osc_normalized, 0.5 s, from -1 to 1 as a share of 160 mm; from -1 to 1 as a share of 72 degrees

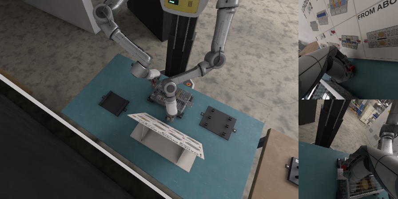R 501 -25 955, 0 0 -100, -80 60 0, 8, tips 16 37 134, 27 61 136, 7 60 135, -11 46 60. L 674 156 856, 0 0 -100, -82 -57 -1, 8, tips 16 -35 134, 25 -60 136, 7 -59 135, -11 -47 60. Base. Camera 1093 223 1843, -44 -22 -87, -39 92 -3

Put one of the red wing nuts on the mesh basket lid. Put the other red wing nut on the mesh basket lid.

[-0.005, 0.002, -0.042, -0.002, 0.005, 0.005, 1.00, 0.000, 0.000, 0.000, 0.000, 0.000, 0.000, 0.000, 0.000, 0.000, 0.000, 0.000, 0.000, 0.000, 0.000, 0.000, 0.000, 0.000, 0.000, 1.00, 0.000, 0.000, 0.000, 0.000, 0.000, 0.000, 0.000, 0.000, 0.000, 0.000, 0.000, 0.000, 0.000, 0.000, 0.000]
